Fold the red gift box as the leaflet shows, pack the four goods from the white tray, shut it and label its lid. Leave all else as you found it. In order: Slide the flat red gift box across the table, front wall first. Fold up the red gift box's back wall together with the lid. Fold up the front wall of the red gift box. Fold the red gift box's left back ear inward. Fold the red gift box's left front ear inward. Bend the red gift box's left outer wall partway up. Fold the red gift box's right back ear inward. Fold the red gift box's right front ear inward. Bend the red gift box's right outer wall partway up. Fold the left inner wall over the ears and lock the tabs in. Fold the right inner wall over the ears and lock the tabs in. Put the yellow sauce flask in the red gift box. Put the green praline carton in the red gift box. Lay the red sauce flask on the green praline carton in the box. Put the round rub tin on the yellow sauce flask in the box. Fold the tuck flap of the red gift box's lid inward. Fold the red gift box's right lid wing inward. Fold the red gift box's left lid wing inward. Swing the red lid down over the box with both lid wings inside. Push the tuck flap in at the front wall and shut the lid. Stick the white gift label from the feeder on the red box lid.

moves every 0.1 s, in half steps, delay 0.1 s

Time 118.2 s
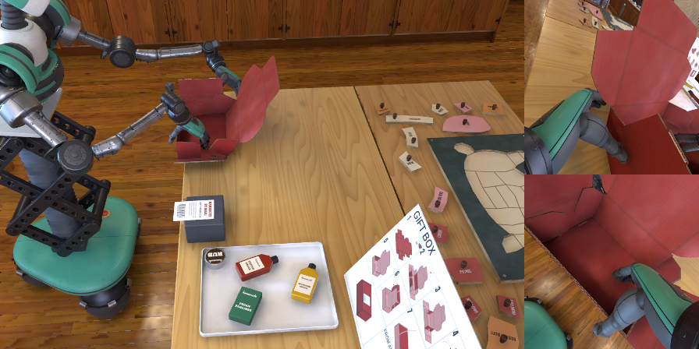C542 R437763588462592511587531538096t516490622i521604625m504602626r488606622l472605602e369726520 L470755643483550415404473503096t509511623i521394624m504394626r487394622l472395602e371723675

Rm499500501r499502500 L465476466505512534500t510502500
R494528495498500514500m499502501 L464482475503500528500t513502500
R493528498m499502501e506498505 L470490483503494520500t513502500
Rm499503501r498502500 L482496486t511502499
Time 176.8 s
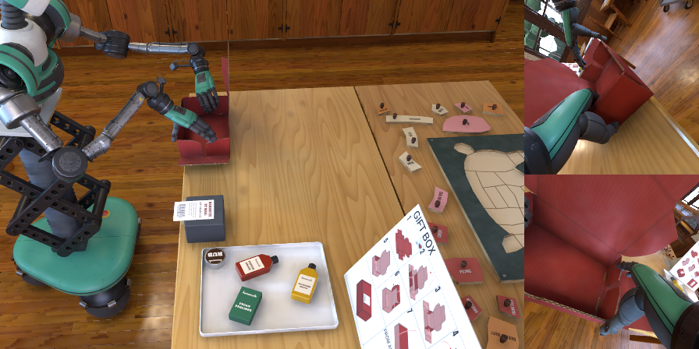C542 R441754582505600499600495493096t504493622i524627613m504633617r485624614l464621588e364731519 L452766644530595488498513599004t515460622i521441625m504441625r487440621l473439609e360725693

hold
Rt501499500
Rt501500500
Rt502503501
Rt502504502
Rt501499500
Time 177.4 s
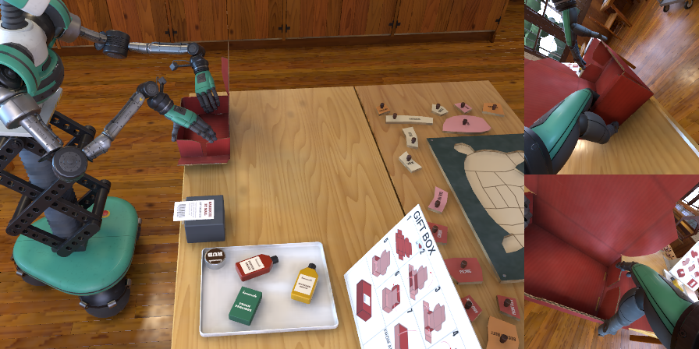C542 R441754582505600499600495493096t507492622i524627613m504633617r485624614l464621588e364731519 L452766644530595488498513599004t515460622i521441625m504441625r487440621l473439609e360725693

Rt499498499
Rt496499499m500495503
Rt498499499m499494503 L500502500503498490500t501491497i500506498l501501500
Rt500501500 L497504500511496474500t500493498i500505499e469510528
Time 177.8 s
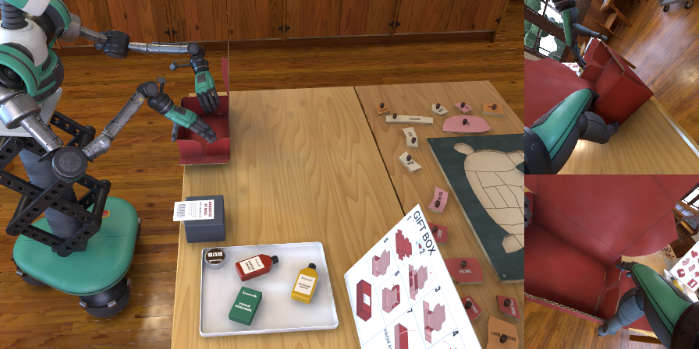C542 R441754582505600499600495493096t506491622i524627613m505633617r485624614l464621588e364731519 L452766644530595488498513599004t515460622i521441625m504441625r487440621l473439609e360725693

Rt503503502 L493506498515494464500t500494498m500504498r501502500
Rt503504502 L493506498519494461500t500495499i500504499
Rt500503501 L495508496517494460500
Rt496501499 L496508498516496461500t500495499l499500500
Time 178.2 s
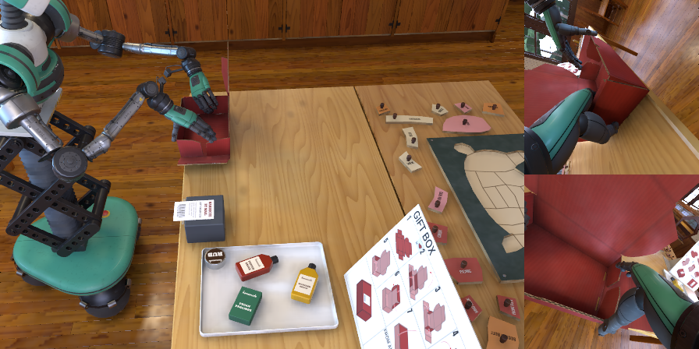C542 R441754582505600499600495493096t507492623i524627613m504631618r485624614l464621588e364731519 L452766644550586499496503600005t515461623i521441625m504441625r488440621l474440609e353728699

Rt496500499 L496510498511498464500
Rt499499499m500495503 L497518500507500470500t500494498
Rt502498500m500494504 L496530501504502475500m500504499
Rt503498500 L494542502503502478500t499493497i499506498m500501500
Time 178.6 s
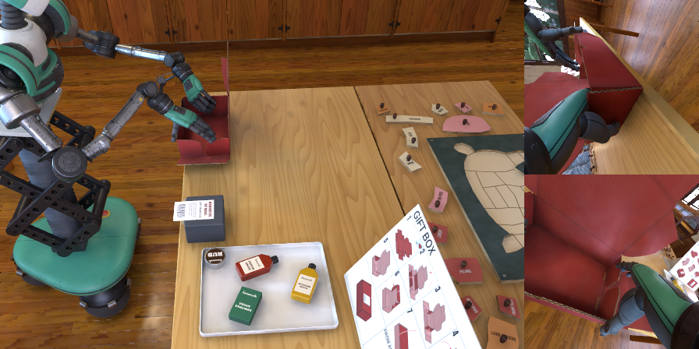C542 R441754582505600499600495493096t504492622i524627613m504631618r485624614l464621588e364730519 L452765643569572507494497600006t517463624i521442625m504442624r488442621l473440609e346730702

Rt503502501 L494548505503502480500
Rt503504502
L495546506502506486500i500504499
Rt498499500 Lt499492498
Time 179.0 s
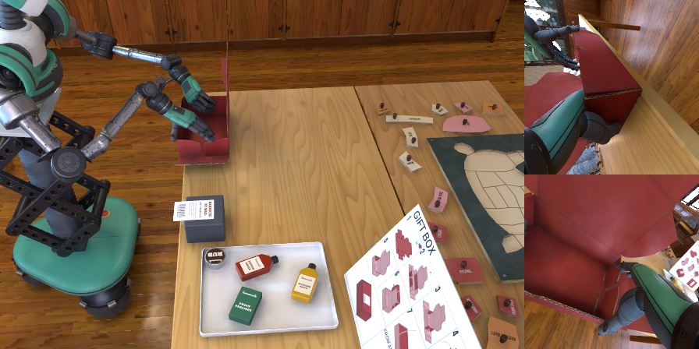C542 R441753582505600499600495493096t508492623i524627613m504630619r485624614l464621588e363731519 L452766643572569509492496600006t517464624i521444625m504443624r488442621l473440609e345731702

Rt495499498
R504486499500498503500t508500501i497470512m500471506r502477507l508481516 L496544505
R505450494500496503500m500466506r502472507l509475518 L496540505500506487500
R516434481501488504500i498477507 L496536505502506489500m500501500
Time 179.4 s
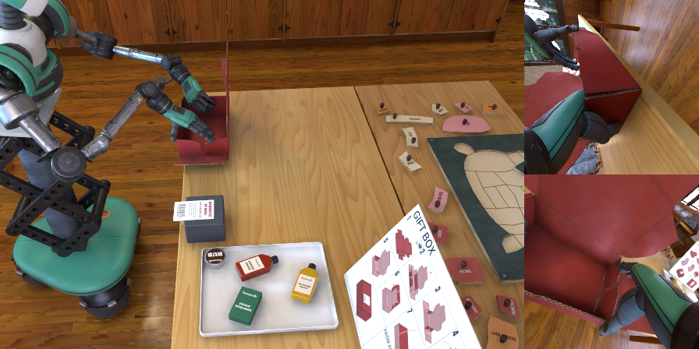C542 R441751581505600499600495494096t510492623i522609622m504612624r486610619l468611598e364729518 L452766643572569509492496600006t516464624i521444625m504443624r488442621l473440609e345731702

R530444460501478504500t502515503i499490503m500498501r501494501l502493504 L498530504500506490500
R542460446501472504500t501533501i499485502m500497501r500498500l499500500 L498528504501504492500
R546468441501472504500t502544497i499479501m500493500r500499500l499502499
R538474454500478503500t500488498i500505499m500500499 L498526501
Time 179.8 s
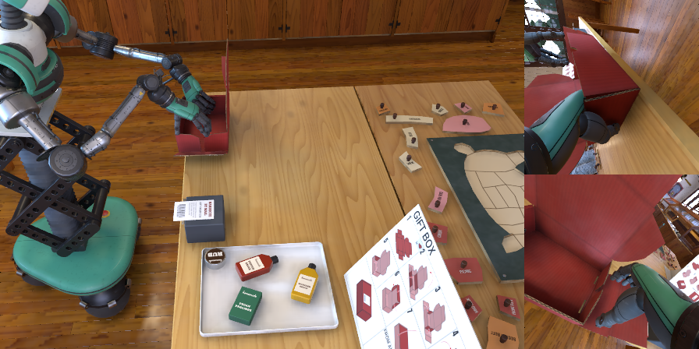C542 R447740573502600500599498510061t515515627i520587627m504597626r487597621l472596606e366723512 L452766643571570508493496600006t515464624i521443625m504443624r488442621l473440609e345731703

R520488477t499477499i501512498m500501499
R506498495500496500500t499484498i501503498m500491499r500490500l501492503
Rt500495498i500500499m500495500r500496500l501496502
Rt500494499i500504500m500502500r500502500l500501500
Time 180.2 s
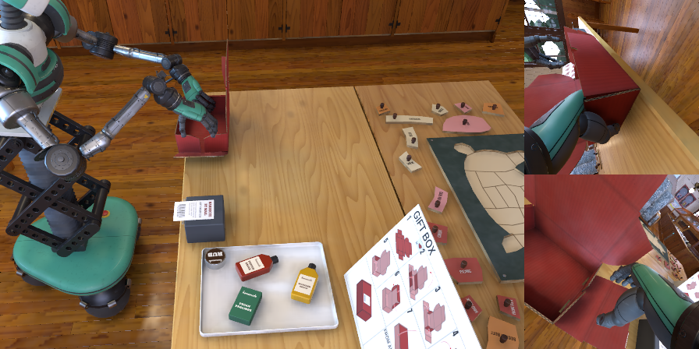C542 R450738568502600500598498518073t515504625i521591625m504593625r487593621l472595607e366722511 L452766643572569508493496600006t515464624i521443625m504443624r488442621l473440609e345731702

Rr500506500l500505498
hold
hold
L500524503503502498500t500496499i500502499
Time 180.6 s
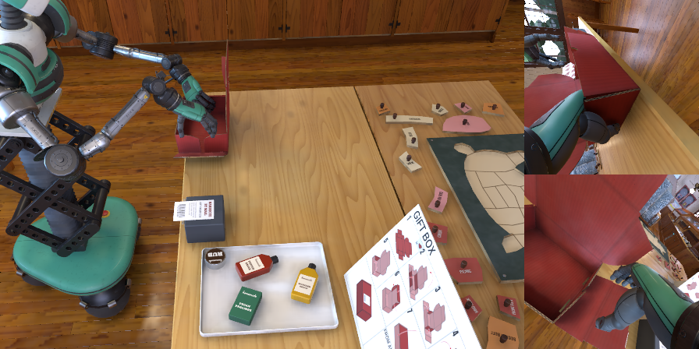C542 R450738568502600500598498518081t515499624i521595625m504595625r487596621l473595607e366722511 L452766643572569508493496600006t516464624i521443625m504443624r488442621l473440609e345731702

L501520502504502502500t500501500i500501500
L501514502505502506500i500499500m500499500r500499500l500499500
L501510502506502508500t501501500i500498500m500498500r500498500l500498500
L504504502504502509500t501502500i500498500m500497500r500497500l500497500
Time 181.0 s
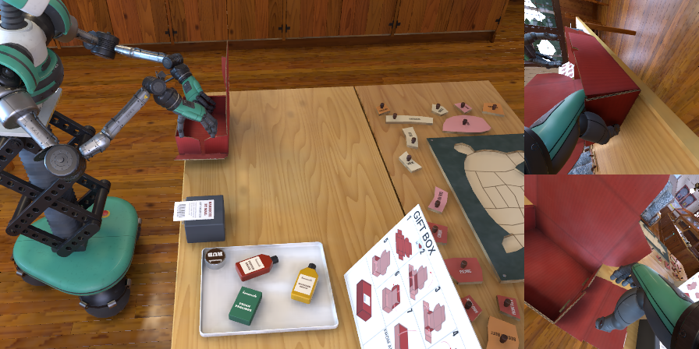C542 R450738568502600500598498518081t515498624i521595625m504595625r487596621l473595607e366722511 L452767643568573509494493600008t515466624i521442625m504443624r488442621l473439609e347730702

R501500502 L503492500501500512500t500503500i500497500m500496500r500496500l500497500
L494458499495498524500t500510500i500491500m500491501r500491500l500491500
L486422498489498536500t500514500i500486500m500486501r500489500l500487500
L483404498487496542500t500517500i500483500m500484501r500483501l500485500
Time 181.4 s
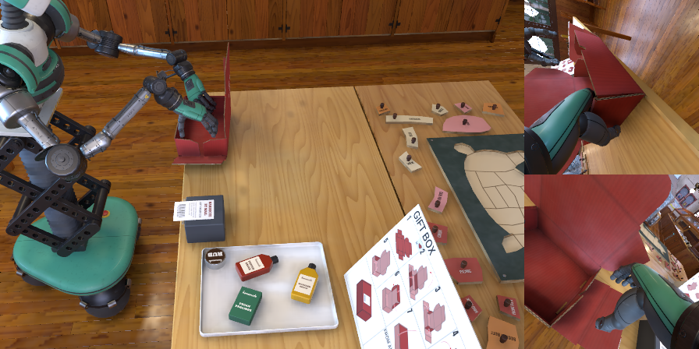C542 R450738568502600500598498518081t515498624i521595625m504595625r487596621l473595607e366722511 L451764643559580510495492600018t515470624i521438625m504437625r488436621l473434609e351728701

R496500495500498500500 L482410496485492544500t500515500i500483500m500484500r499484501l500487500
R490502473498482497500 L490438497485472534500t500510500i500489500l500492500
R479504446497466492500 L500472497486450521500r500495500l500496500
R474504432496456491500 L505492496488438514500l500497500
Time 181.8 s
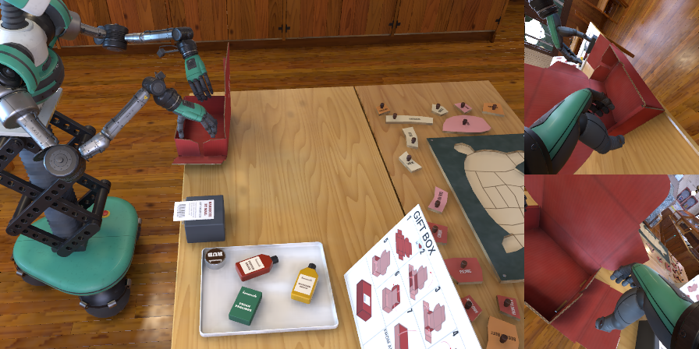C542 R449738566503600500597498523081t515498624i521595625m504595625r487596621l473595607e364721508 L447747643534594505487500599056t515489624i521417625m504417625r487417622l473417609e359721700

R473502430496454491500 L505498496488434511500
R477502432497454492500 L505498496488432511500
R480504433498456491500 L506500498487432512500
R481502432497456490500 L507500500487432512500
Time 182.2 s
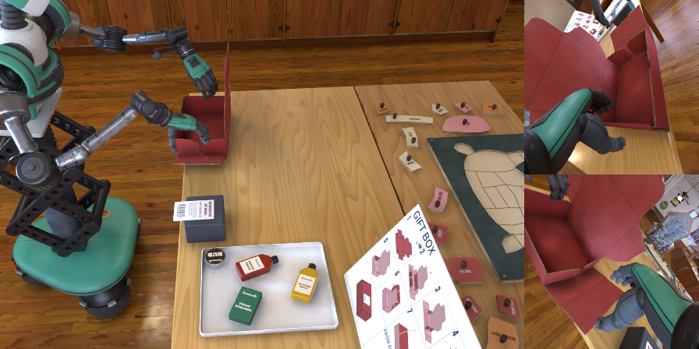C542 R444738552510599499585492553081t515498624i521595625m504595625r487596621l473595607e352717495 L448747642521597509443505582060t515491624i521416625m504416625r488416622l473414609e357724699

R481502432496456491500 L507500500488432511500
R483502433496454491500 L506500498488432511500
R486500441497458492500 L506500498488432511500
R493500463498474494500 L506500501488432511500
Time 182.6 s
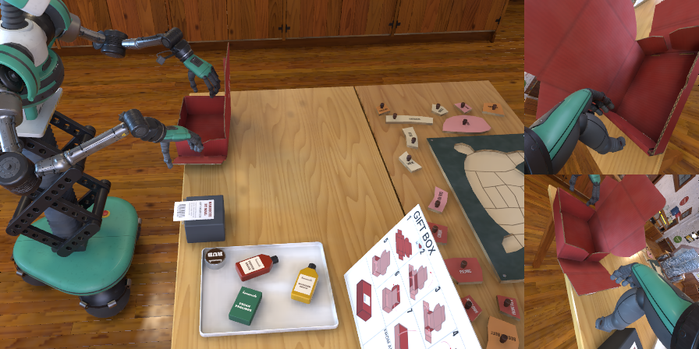C542 R441739538518598501563488577081t515498624i521595625m504595625r487596621l473595607e343711487 L449747642508599507411504545060t515491624i521416625m504416625r488416622l473414609e358726695

R498500487499490498500 L506500501490438510500
L503500500492460506500
hold
R498500501500500500500
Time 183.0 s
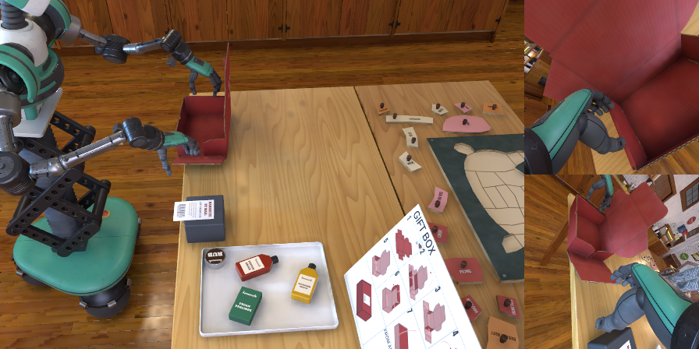C542 R440739533520598502553487584081t515498624i521595625m504595625r487596621l473595607e341710486 L450747642500600501400500505060t515491624i521416625m504416625r488416622l473414609e360728689

L500500500
R497504500
R489530488500504497500 L506510501500504500500
R478558477501506494500e454488479 L510522503500508500500
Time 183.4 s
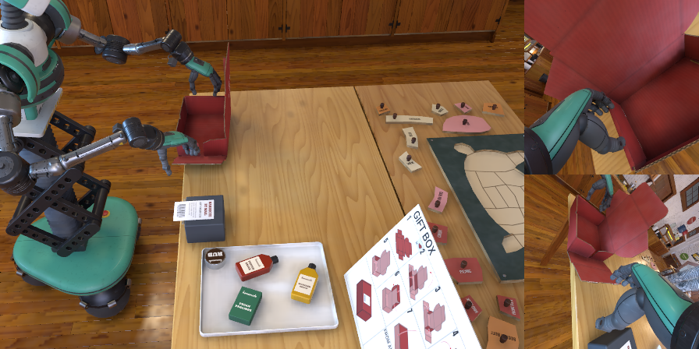C542 R440739533520598502553487584081t515498624i521595625m504595625r487596621l473595607e341710486 L450747642500600500400500504060t515491624i521416625m504416625r488416622l473414609e360728689

R478574477504504492500 L505526504501508502500
R486576485506500491500 L500522500
R500572500507496492500 L498522501m500498501
R510564517510490493500 L498522501
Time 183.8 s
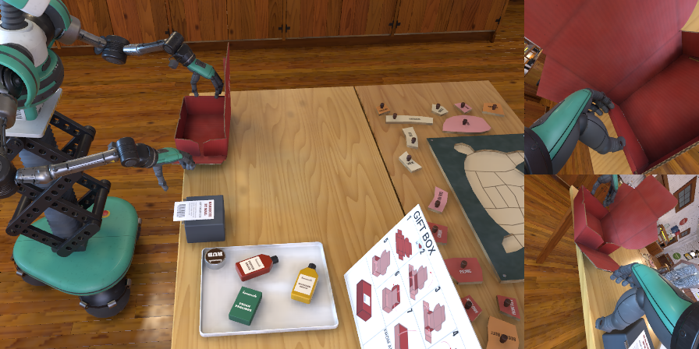C542 R436755529526596505554481582081t515498624i521595625m504595625r487596621l473596607e332712484 L451749642500600501400500508059t515490624i521416625m504417624r488416622l473414609e360729689

R521542534512484493500 Lm500498502
R526516548514478495500
R522484553512478496500 Lt499500501m500497502
R515468554509480496500
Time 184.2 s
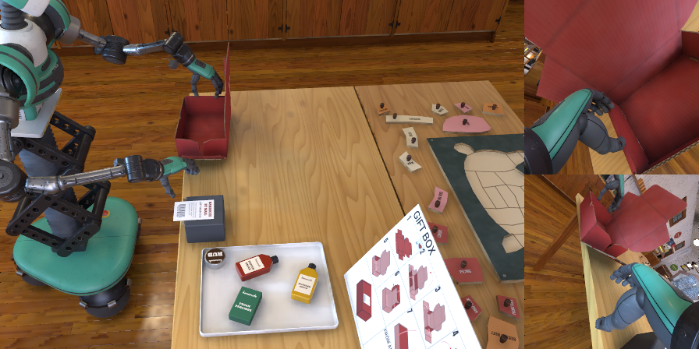C542 R439761535529594515544472585081t515498624i521595625m504595625r487596621l473596607e336720489 L451749642500600501400500508059t515491624i521416625m504417624r488416622l473414609e360729689

R509460553509486496500
R506462555508492497500 Lm501496502
R506464558508496497500
R504466559508500497500 Lt500501500m501495502
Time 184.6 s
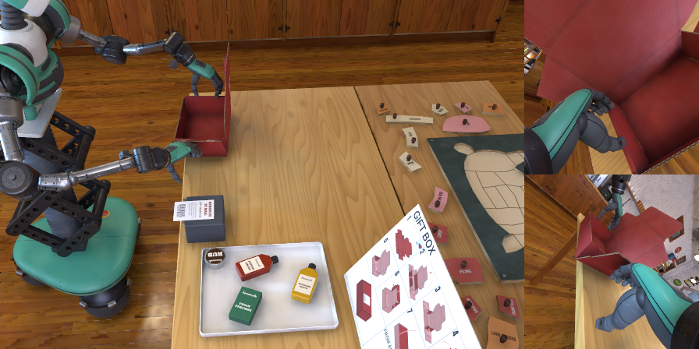C542 R441754547530592525534466588081t515498624i521595625m504595625r487596621l473596607e341723493 L451749642500600501400500508059t515490625i521416625m504417625r488416622l473414609e360729689

R503472565510500497500
R502482563512500496500
R503492545 Lm501494502
R503498520504500499500
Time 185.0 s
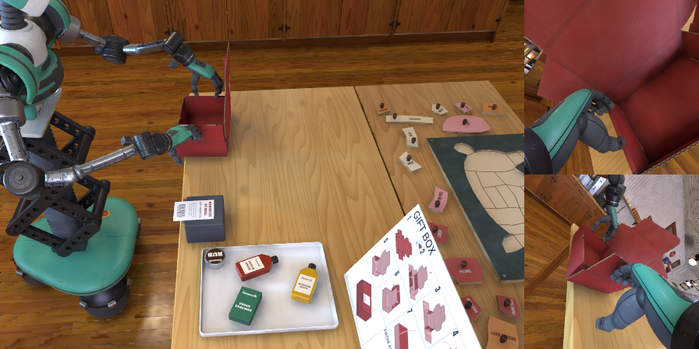C542 R442748561533589532533458585081t515498624i521594626m504595625r487596621l473596607e344726496 L451749642500600501400500508059t515490625i521416625m504417625r488416622l473414609e360729689

R504500505i500501500 Lt499501499
Ri500502500
Lm500493502
Lt499501500
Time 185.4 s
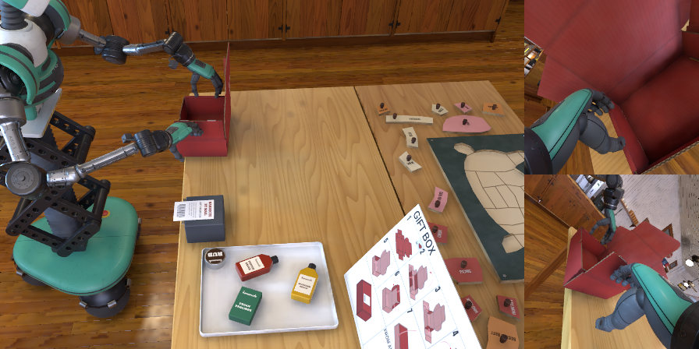C542 R442747562533589533532457584081t515498624i521594626m504595625r487596621l473596607e344726497 L451749642501600501400501508059t515491624i521416625m504417625r488416622l473414609e360729689

R505502506t500504500i500499499m500497500r500497500l500497501
R512504526502496493500t500506500i500497499m500495500r500494500l500495502 L498524501m500492502
R519508546505492486500t500506500i500496500m500495500l500495502
R523510555508488484500t500506500i500494500m500495500r500494500l499495501 L500526503
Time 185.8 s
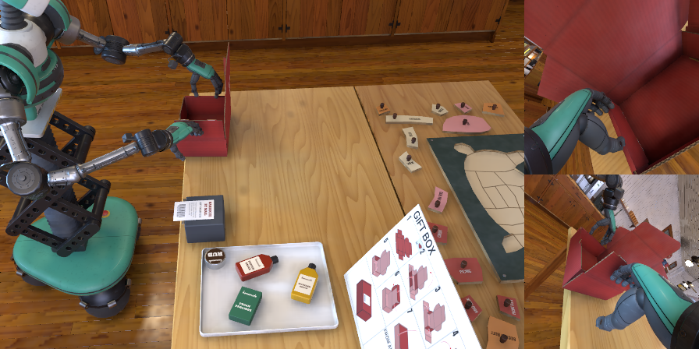C542 R442747564534588534531456584075t515502624i521592625m504592625r487593621l473591609e344727498 L451749642501600501400501508059t515490624i521416625m504417625r488416622l473414609e360729689

R525512551510484487500t500506500i500494500m500495500r500495500 L501526502t499502501
R528518544514480492500t500505500i501495500m500495500r500495500l500497500
R529524538515476496500t500505500i501495500m500495500r500495500l500497499 Lm501492503
R526528535512476499500t500505500i500496501m500495500r500495500l500497500
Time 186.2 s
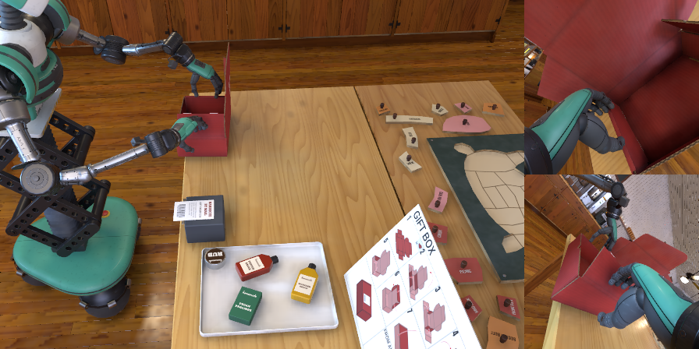C542 R447748574538581544517447583058t515509624i521578625m504586625r487586621l472586610e349733506 L451749642501600501400501508059t514490624i521416625m504416625r488416622l473414609e360729689

R523530530510480500500t500505500i500496501m500495500r500495500l500496500
R519530526507486500500t500505500i500497500m500495500r500495500l500495500 Lt500502500
R518528521501490502500t500504500i500495500m500495500r500495500 Lm501491502
R516526515487494502500t500504500i501500500m500495500r500495500l500496500
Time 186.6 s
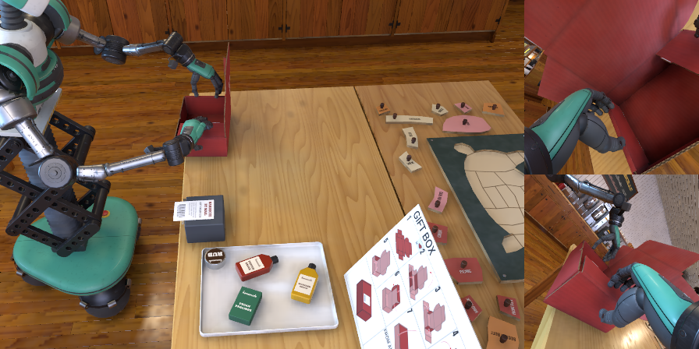C542 R451753581532576557503439579045t515515624i521573625m504579625r487579621l472579609e359734518 L451749642501600501400501508059t515491625i521416625m504416626r488416622l473414609e360729689

R513522510474496502500t500504500i500501500m500495500r500495500l500495500 Lm500491502
R509520506466498501500t500499500m500495500r500495500l500495500e518474487
R509520506466500501500m500495500r500495500l500495500
R510522503467500500500i500500501m500495500r500495500l500495500
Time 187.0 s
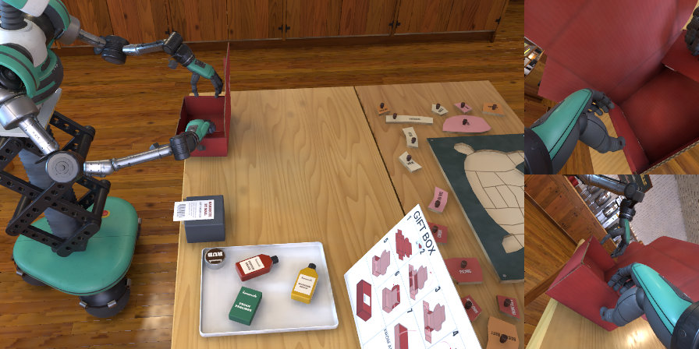C542 R452757583529584546501452588041t515517624i521575625m504573625r487573621l472574609e362731517 L451749642501600501400501508059t515490625i521416625m504416626r488416622l473414609e360729689

R507522500467500500500t501508499i500496499m500499499r500497500l500498500 Lm500491501
R503520498468500501500i500496499
R503520498468500501500 Lt499503499m500490501
R504520499471500502500t500504500i500497500m500498500r500499500l500499500
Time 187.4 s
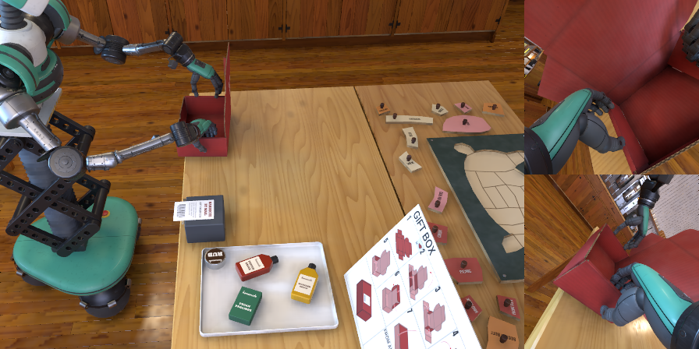C542 R453760582530592526501473596035t516522624i521573625m504572624r488568621l472570609e365727516 L451749642501600501400501508059t515490625i521416625m504416625r488416622l473414609e360729689

R504518499476500501500t500503500i500496500r500498500 L500526503500500503500
R503516498481500502500t500504500i500495500m500497500r500499500l500498500
R502514496486500501500t500505499i500495499m500497500r500499500l500498500 Lm500491502
R504512495487500500500t500506499i500494499m500496500r500499500l500497500 Lt499503501
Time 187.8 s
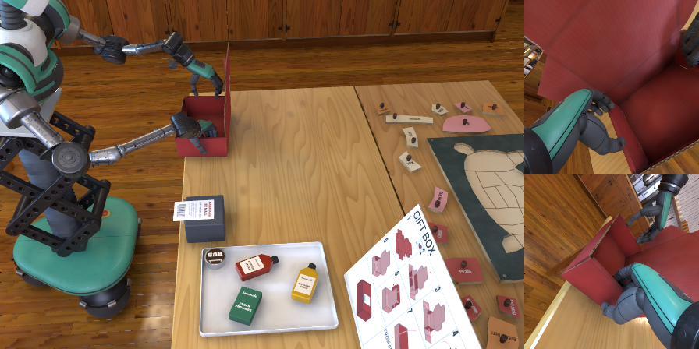C542 R453764581529595508501492600027t516527623i521570625m504569624r487567621l472569609e368724517 L451749642501600501400501508060t515490624i521416625m504416625r488416622l473414609e360729689

R504512495488500501500t500506499i500494499m500496500 Lm500491503
Rt500506499i500493499r500499500l500498500
R504512492501500502500t500506499m500495499r500498500
R504514492506500501500t500507498i500492499 Lt499504500
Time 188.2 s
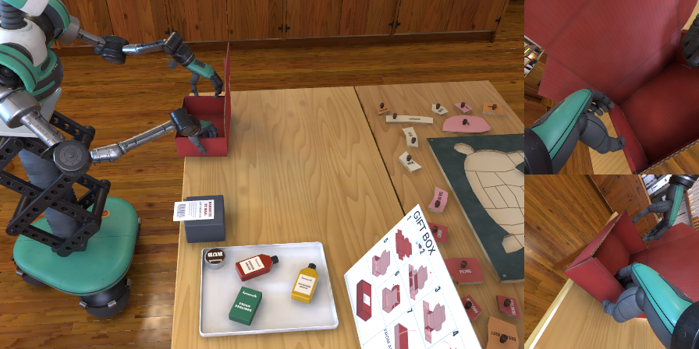C542 R453764581529596503501497600022t516531623i521569625m504568625r487567621l472566609e369724517 L451749642501600500400501508059t515490624i521416625m504415625r488416622l473414609e360729689

R504514489506502501500t501508498i500491499 Lm499491502
R504514489504502502500t501508497i500491498r500497499 Lt499505500
R504514489504500502500t501509497i500490497m500494498
R504514489506500501500t501509497i500489497m500493498
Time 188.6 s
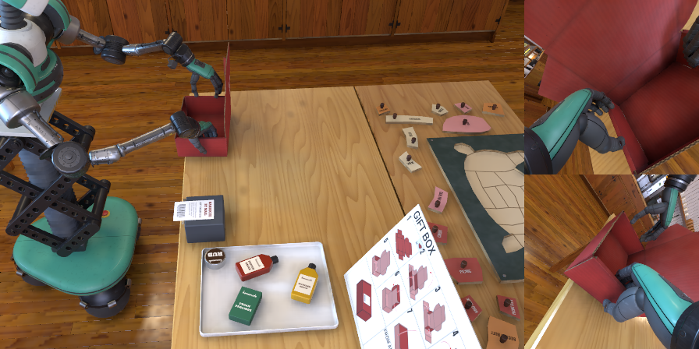C542 R453764581530595507501492600021t516533622i521569625m504568625r487567622l472566609e368725516 L451749642501600500400501508059t515490624i521416625m504415626r488416622l473414609e360729689

R504514489506502501500t501510497
R503514488504502502500t501511496i500488497 Lt500505500
R505514486504500502500t502512496r501496499
Rt502512496i500487497m501492498
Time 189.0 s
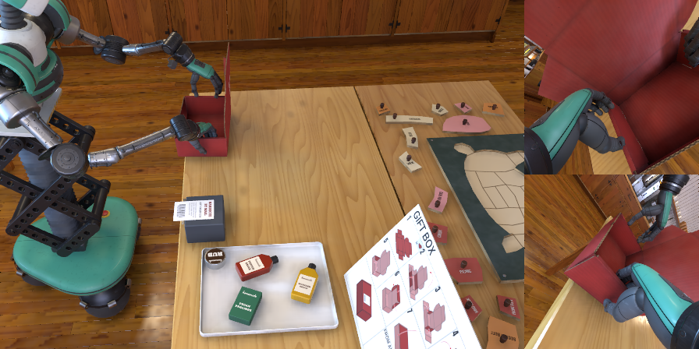C542 R453764580530595511501488599020t515533622i521569625m503568625r487567622l472566609e367725516 L451749642501600500400501508059t515490624i521416625m504416626r488416622l473414609e360729689

R504514489501502502500t502513496i500486496m501491497 Lt500506500m499491501
R504514489500502503500i500485496
Rt502514495m500490497
Rt503515495i499484496r500495498
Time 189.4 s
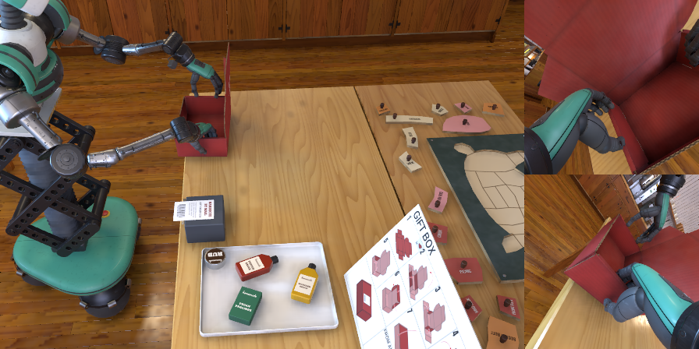C542 R453764580530594514500486599019t515534622i521569625m504569625r488567622l472566609e366726516 L451749642501600500400501508059t515490624i521416625m504416625r488416622l473414609e360729689

Rt503516494r500494498
R503516490504502502500t503517493i500483495m501489496
R504518492511502502500
R504518492516502501500t503519493i500482495m501488496 Lt500507500
R502518493514502502500i499481494l501498500
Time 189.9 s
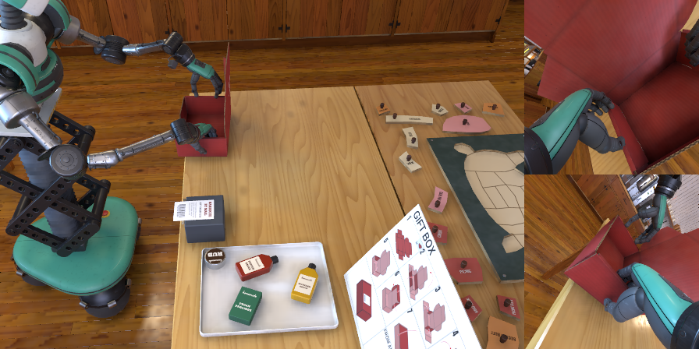C542 R453765580530594519500480598019t515535621i521569625m504568625r487567621l472566609e365727516 L451749642501600500400501508059t515490624i521416625m504416625r488416622l473414609e360729689

R503516498497502502500t504520492l501497499 Lt500507500
R504512499480500503500t505521492
R504512499481500502500t505523491i500481494m500488496
hold
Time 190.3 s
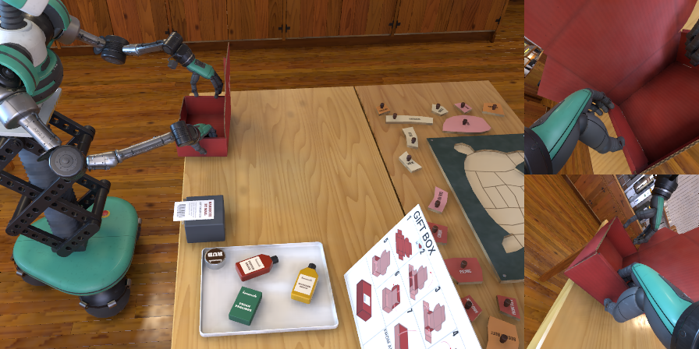C542 R453764580530594516500483599018t515534622i521568625m504568625r487567621l473565609e366726516 L451749642501600501400501508059t515490624i521416625m504416625r488416622l473414609e360729689

R504514495t504524490l499500500
hold
R504514495500502503500 Lt500508500m500491502
R502516493505502504500
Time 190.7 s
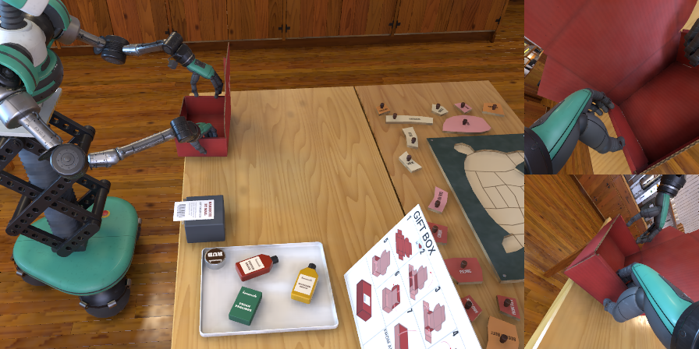C542 R453764580530594514500486599018t516534622i521568625m504567625r487566621l472564609e367726516 L451749642501600500400501508059t515490624i521416625m504416625r488416622l473414609e360729689

R504518492511502502500
R503518490516502501500 Lt500508500
R503518490514502502500i499481494l501498500
R504518495502502503500 Lt500503500i500501500m500495501
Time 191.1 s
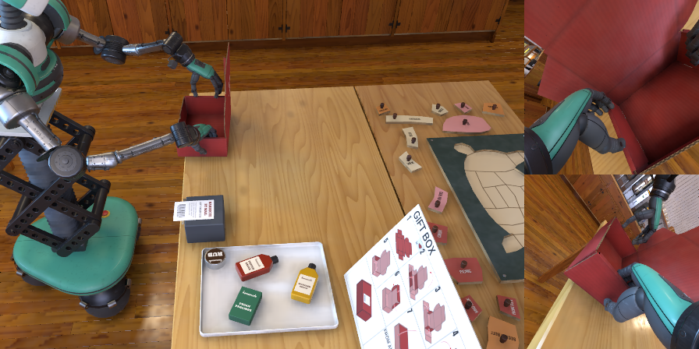C542 R453765580530593521501477597017t515535621i521567625m504567625r487567621l472566609e365727516 L451749642501600500400501508063t515493625i521416625m504415625r488416622l473414609e360729689

R505514496491500502500t505521491m500489495r501494498 Lt501493500i500504500m500501500
R503514498484500502500 Lt501484499i500508500m500504500
R503512498484502502500e509486496 Lt501476497i500510499m500507499
R503512498490502503500 Lt501479498i500506499m500506500
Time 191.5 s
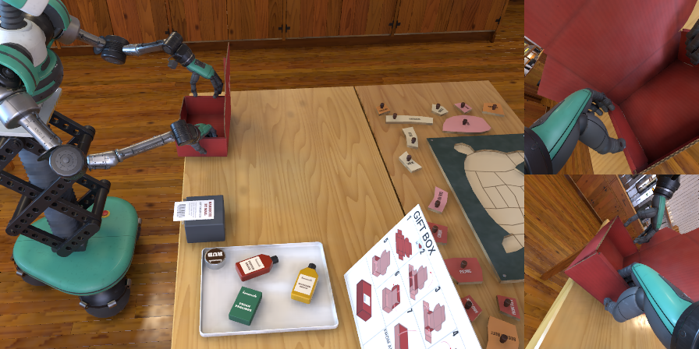C542 R453764580530594514500485599016t516535621i521566625m504566624r488566621l472564609e366726516 L451749642501600500400500508054t515489624i521424625m504415625r488416622l473414609e360729689

Lt501487499i500499500m500504500
R504514495 Lt500497501i500495501m500501501
Lt500502501i500495501m500500501
Lt500505501i500496500m500499501
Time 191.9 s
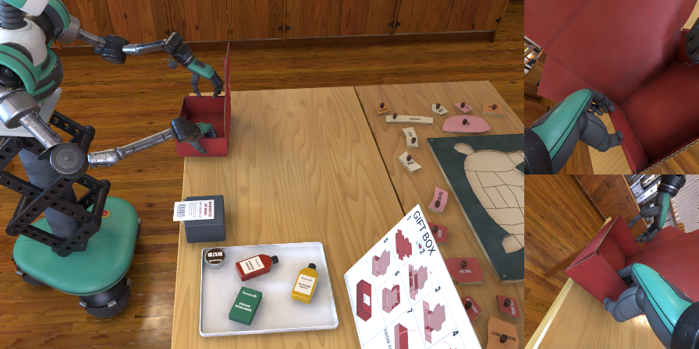C542 R453764580530595513500486599016t516535622i521566625m504566624r488565621l473564609e367725516 L451749642500600500400500508045t515480624i521422625m504418624r488416622l473414609e360729689

R502516493507502502500 Lt500507501i500497500
R503516490512502503500 Li500497500
R503518490516502501500 Lt500507501
R503518490514502502500t505524490i499481493m501488496r500496499l500498500 Lt500508501
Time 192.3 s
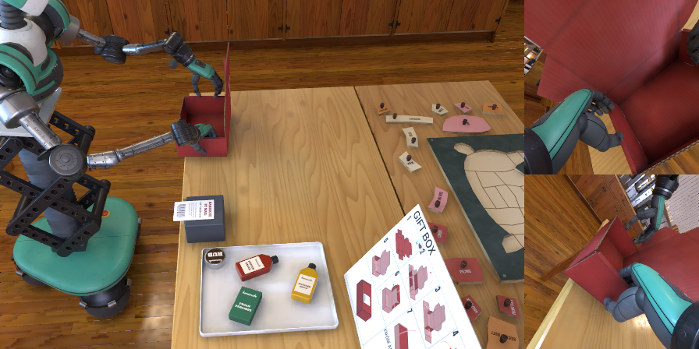C542 R453765580530593520500479598014t516536621i521565624m504566624r488566621l472565609e365726515 L451749642500600500400500508048t515481624i521418625m504419624r488416622l473414609e360728689

R503516490504502502500i499480493m501487496 Li500499500
R504514495491502502500
R503512498484502502500t505522491r500495499l500495499 Lm500497501
R503512498482502503500
